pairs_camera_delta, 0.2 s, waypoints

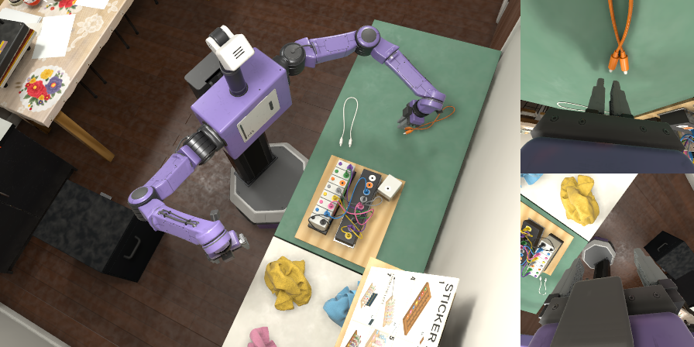R -92 246 1316, 17 36 92, -90 43 0, 94. L 591 -207 1746, -25 32 91, -10 93 -35, 14. Base. Camera 2490, -17 -36 -92

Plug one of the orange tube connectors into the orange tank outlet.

R: position x=+0 y=+0 z=+0 | L: position x=+5 y=+9 z=+19 rotation rx=+0.1 ry=+0.2 rz=+0.4 | base forward=+0 left=+0 turn_left=+0.0
